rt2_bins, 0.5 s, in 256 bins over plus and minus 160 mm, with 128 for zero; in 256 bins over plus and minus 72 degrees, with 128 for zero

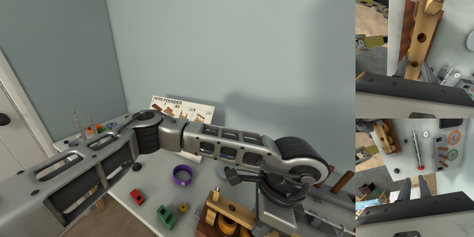R 399 -360 351, 0 -1 -100, 96 -27 0, 21. L 326 -129 118, 0 0 -100, 96 -27 0, 35. Base. Camera 129 24 477, 87 23 -44, 26 -97 0

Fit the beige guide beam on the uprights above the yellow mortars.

0 143 125 119 129 128 128 189 128 129 127 128 128 128 139 128 128 128
